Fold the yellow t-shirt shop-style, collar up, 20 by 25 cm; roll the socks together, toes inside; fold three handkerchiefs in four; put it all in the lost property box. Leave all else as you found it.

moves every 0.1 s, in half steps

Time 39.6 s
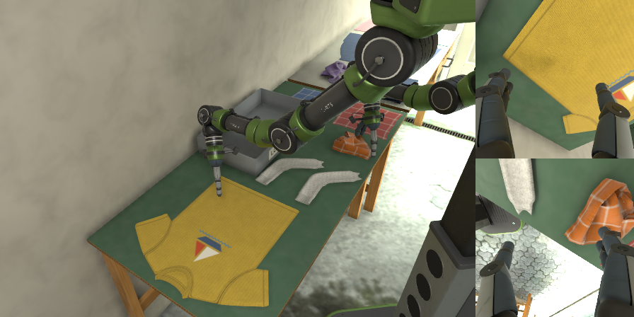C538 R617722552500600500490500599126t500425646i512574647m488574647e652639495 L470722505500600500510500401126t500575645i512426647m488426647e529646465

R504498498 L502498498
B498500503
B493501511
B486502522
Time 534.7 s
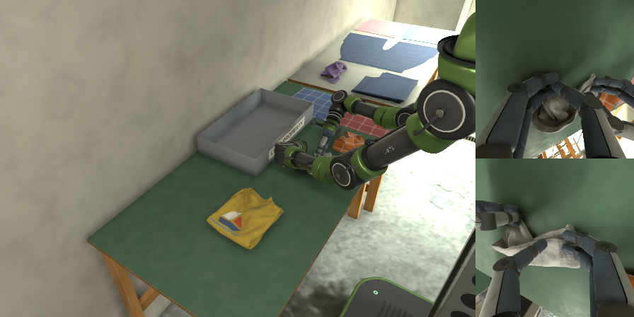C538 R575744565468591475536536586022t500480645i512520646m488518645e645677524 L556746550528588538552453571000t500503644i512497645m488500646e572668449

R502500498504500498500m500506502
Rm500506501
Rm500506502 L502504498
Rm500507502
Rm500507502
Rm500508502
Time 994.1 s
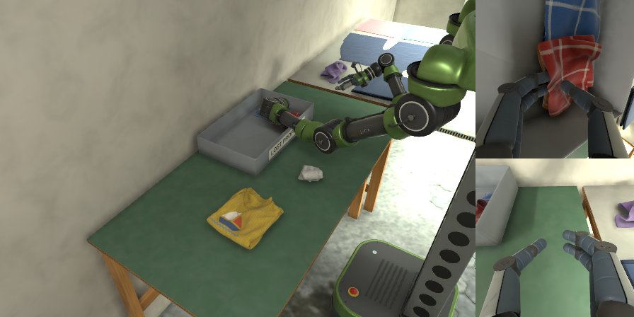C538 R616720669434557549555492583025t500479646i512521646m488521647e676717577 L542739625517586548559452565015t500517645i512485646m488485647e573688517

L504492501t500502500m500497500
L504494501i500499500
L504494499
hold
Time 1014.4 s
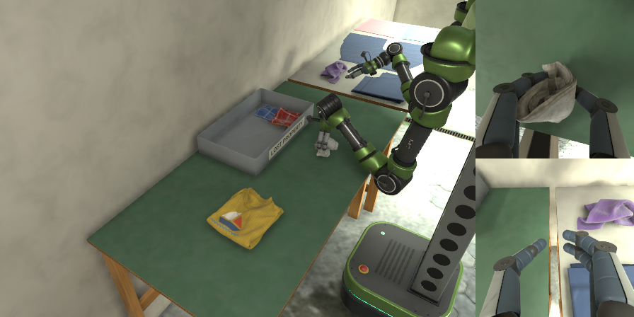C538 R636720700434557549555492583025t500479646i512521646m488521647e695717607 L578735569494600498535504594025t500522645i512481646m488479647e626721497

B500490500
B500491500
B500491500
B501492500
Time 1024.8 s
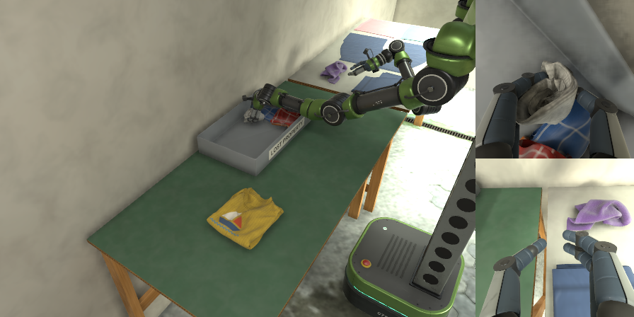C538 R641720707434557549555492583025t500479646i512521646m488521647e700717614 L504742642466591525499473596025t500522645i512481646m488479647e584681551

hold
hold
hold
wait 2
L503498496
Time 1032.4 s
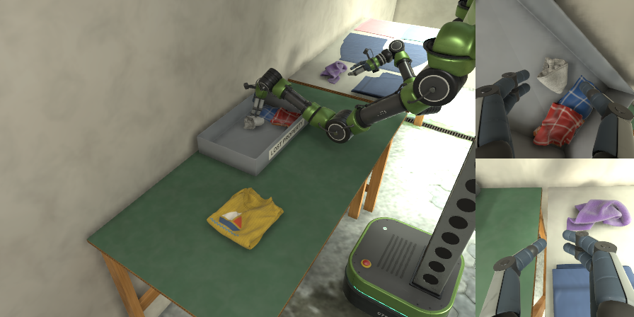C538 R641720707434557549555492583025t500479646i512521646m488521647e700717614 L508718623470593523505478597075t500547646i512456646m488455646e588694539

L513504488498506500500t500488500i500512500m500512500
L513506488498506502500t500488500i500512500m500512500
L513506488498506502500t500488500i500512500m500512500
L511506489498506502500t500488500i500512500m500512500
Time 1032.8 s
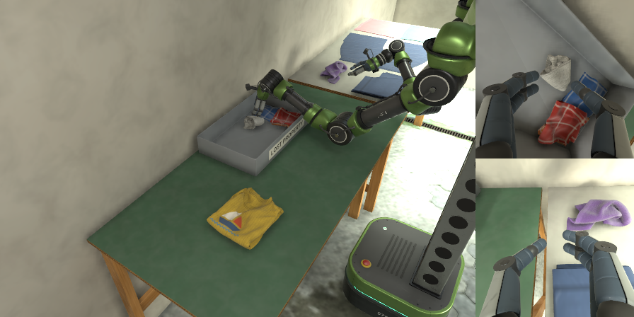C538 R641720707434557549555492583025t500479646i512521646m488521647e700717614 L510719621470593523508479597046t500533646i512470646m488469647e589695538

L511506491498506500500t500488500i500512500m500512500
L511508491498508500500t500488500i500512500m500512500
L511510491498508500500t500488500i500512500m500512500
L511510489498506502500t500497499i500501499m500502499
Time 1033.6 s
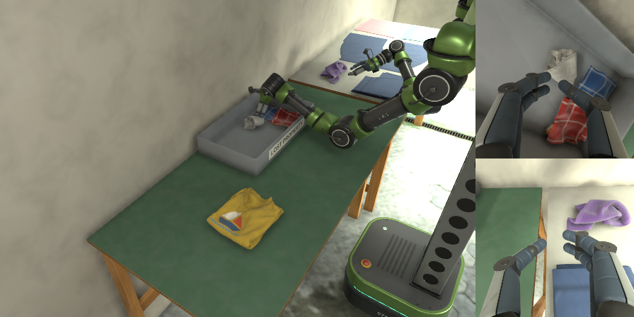C538 R641720707434557549555492583025t500479646i512521646m488521647e700717614 L513723619470593523516481597011t500514645i512486646m488486646e591698536

L511512491498506500500t500498500i500502500m500502500
L511512491498506500500
L509512493498506500500t500497499i500503499m500503499
L511514493498506502500t500501500i500500501m500500501
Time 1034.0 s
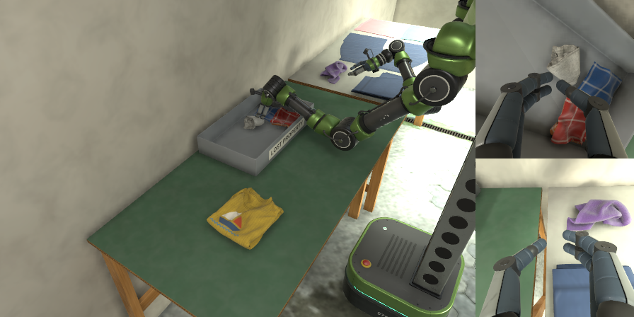C538 R641720707434557549555492583025t500479646i512521646m488521647e700717614 L514725618470593523519483597005t500511644i512489646m488489646e592699535

L511516494498506502500t500497499i500503499m500503499
L513518494498506502500t500501501i500499500m500499500
L511518494498506502500t500497499i500503499m500503499
L511520494498506500500t500503502i500498501m500498501
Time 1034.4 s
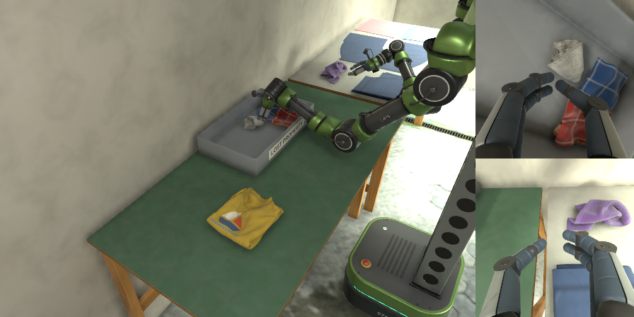C538 R641720707434557549555492583025t500479646i512521646m488521647e700717614 L516728617470593523523484596002t500509644i512491645m488490645e594701534

L509520495498506500500t500499500i500501500m500501500
L510522497498506500500t500503502i500498501m500498501
L508524497498506502500t500502501
L506524499
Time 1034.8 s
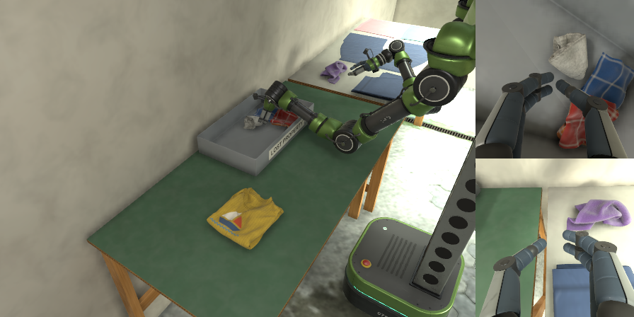C538 R641720707434557549555492583025t500479646i512521646m488521647e700717614 L517731617470593522526485595004t500511645i512490646m488490646e595701534

L504526499
L504526499500502500500
L504528499
L502530500
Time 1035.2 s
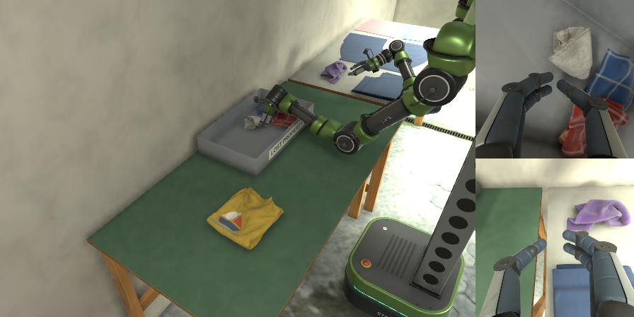C538 R641720707434557549555492583025t500479646i512521646m488521647e700717614 L518736617470593523527486595006t500512646i512489646m488489646e595702533

L502532500
L502532500
L502522500
hold
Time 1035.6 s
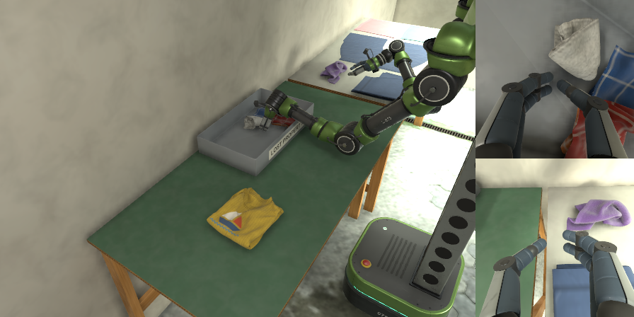C538 R641720707434557549555492583025t500479646i512521646m488521647e700717614 L518741617470593522528486595006t500512646i512489646m488489646e596703533

hold
hold
L497498504
L494498513
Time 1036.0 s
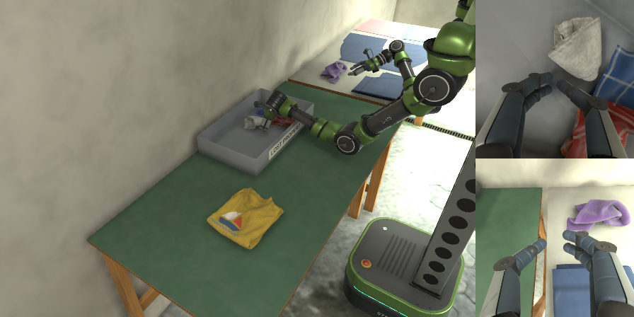C538 R641720707434557549555492583025t500479646i512521646m488521647e700717614 L518742618470593523528486595006t500512646i512489646m488489646e596703533

L488496520
L487496522
L487496522
L487494522
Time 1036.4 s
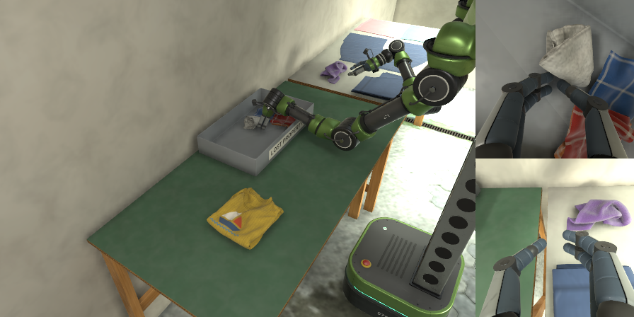C538 R641720707434557549555492583025t500479646i512521646m488521647e700717614 L516741622470593523528486595006t500512646i512489646m488489646e593700536

L487496522
L487496522
L487496522
L486496520
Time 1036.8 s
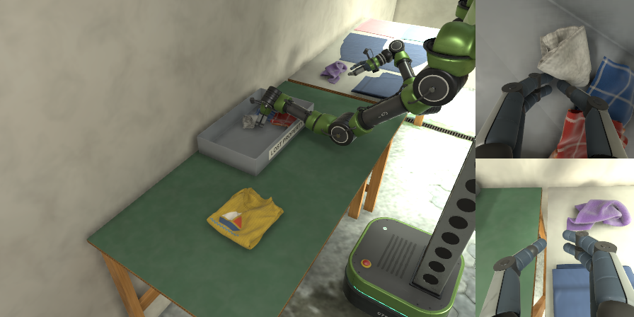C538 R641720707434557549555492583025t500479646i512521646m488521647e700717614 L513741626470593523528486595006t500512646i512489646m488489646e591696539

L486496520
L488496520
L492496515
hold
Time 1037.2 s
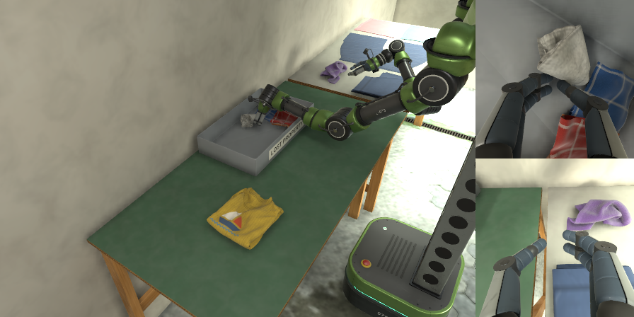C538 R641720707434557549555492583025t500479646i512521646m488521647e700717614 L512741629470593522528486595006t500512646i512489646m488489646e588692542

hold
hold
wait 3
R494496489498500496500t500492500i500508500m500508500 L504496485t500509500i500491500m500492500
R487494479495502495500t500489500i500510500m500510500 L507494475t500517500i500483500m500483500
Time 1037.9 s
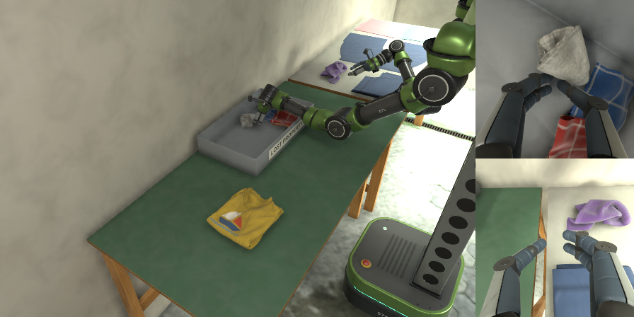C538 R641720707434557549555492583027t500477646i512522646m488522647e700717614 L512741629470593523528486595008t500513646i512488646m488488646e588692542

R478494467493502493500 L511490464t500517500i500483500m500483500
R473492459491502491500 L515486462
R466490454491500491500 L519484461
R463490450491500489500i500501500 L521478463
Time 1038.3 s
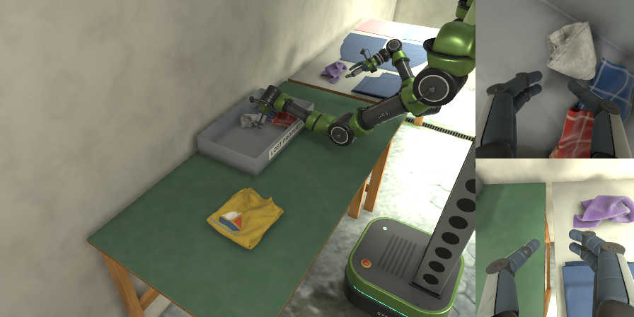C538 R636719701438563547556494583045t500468646i512530646m488530647e699718613 L514739624470593523528486595041t500530646i512472646m488472646e591697538

R458490443488502487500 L524462465498504500500
R451488436486502486500 L526444464496508501500
R444486427484504484500 L528418464494512499500
R437486421484502484500 L531404462494514499500
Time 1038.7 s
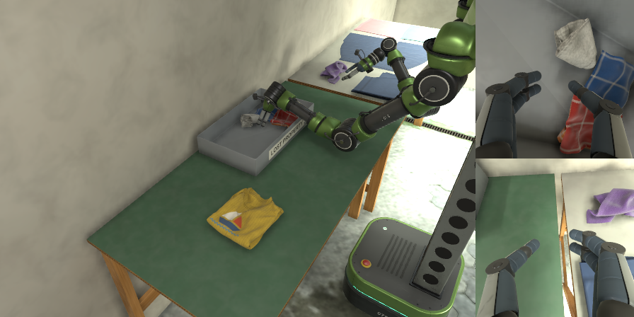C538 R629718692443571543557495582046t500468646i512531646m488530647e696718611 L517731618470593522531487594042t500530646i512471646m488471646e594700535

R435486418484502482500 L534402463492514499500
R435486420484502482500 L536414465492514499500
R437486421484502482500 L538438467492514499500
R440486425486502484500 L540458469492514497500
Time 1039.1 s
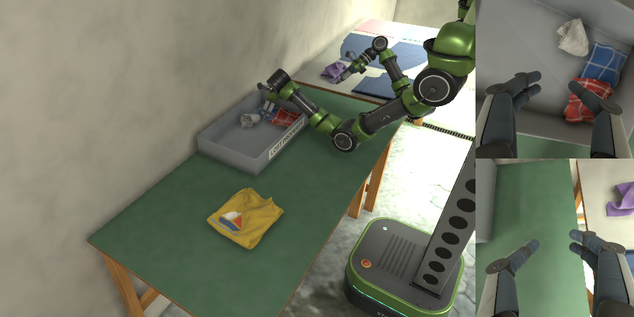C538 R618716679452580537557497582046t500468646i512531646m488530647e691718610 L523717612472594521538491592042t500530646i512471646m488471646e593700534

R442486429486502484500 L544474468491512495500
R445486431486502484500 L546480470491512495500
R445488433486502484500 L546484470491512495500
R447490432486502484500 L548488470493514495500
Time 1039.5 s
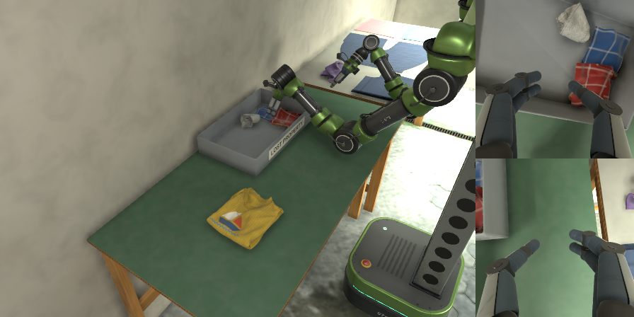C538 R609715668460587531558498581046t500468646i512531646m488530647e685716610 L530714608476595518544494589042t500530646i512471646m488471646e595702533

R447490434486502486500 L548490470493514495500
R449492436486504484500 L547494472494514497500
R452494440486502486500 L547496472492512497500
R452498442488502485500 L545500472494510497500
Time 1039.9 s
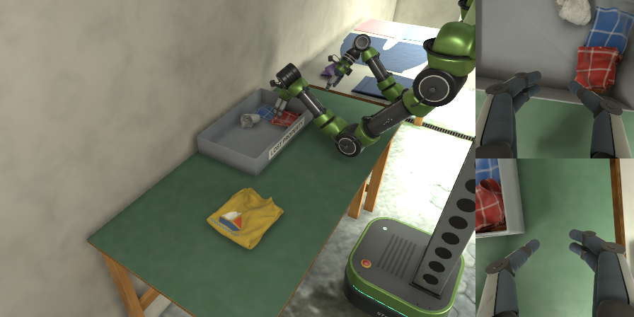C538 R601714657469592524560499580046t500468646i512531646m488530647e678714611 L537713603479596516551497586042t500530646i512471646m488471646e597704531

R454498443490500487500 L545500472494510497500
R454500443490500487500 L545502472496510497500
R457500445490500487500 L545504472496510497500
R457502445488500487500 L543506472496508497500
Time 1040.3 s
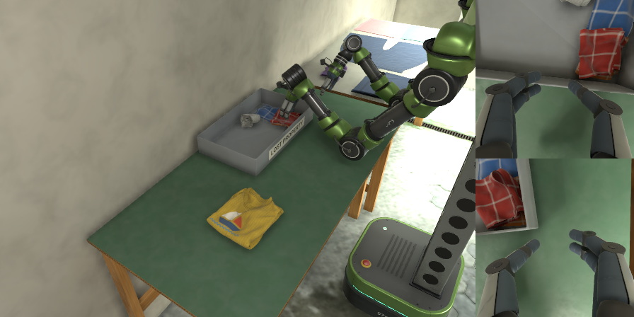C538 R593714649476595519560499580046t500468646i512531646m488530647e672712610 L545713598481597515556498583042t500530646i512471646m488471646e601707529

R457504447490500487500 L543510472496508497500
R459504451490500487500 L541510475496508497500
R471502465 L530508482
hold
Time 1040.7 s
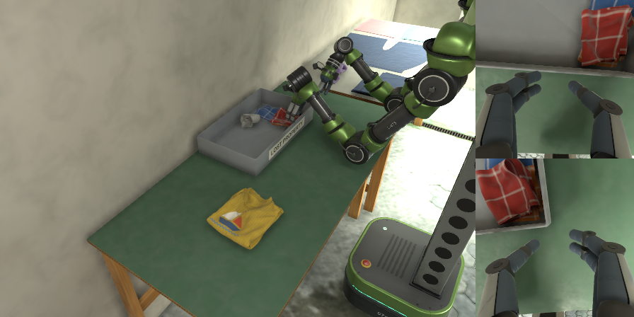C538 R586715641483598514560499580046t500468646i512531646m488530647e666710610 L551715594483598513559499581042t500530646i512471646m488471646e604709527

R497500492 L505500495498502500500
hold
hold
hold
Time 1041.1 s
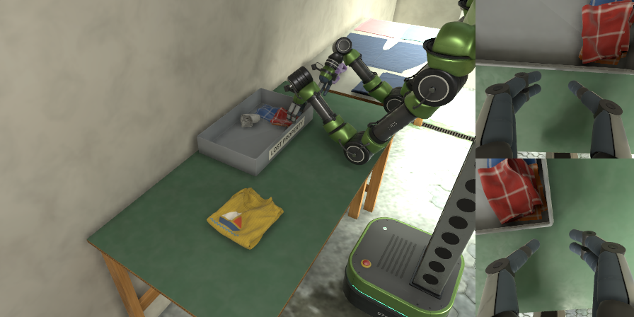C538 R586715640483598513560500580046t500468646i512531646m488530647e666710610 L551715594483598512560500580042t500530646i512471646m488471646e604709527

hold
R502498500
R504500501
hold
R504500501
hold
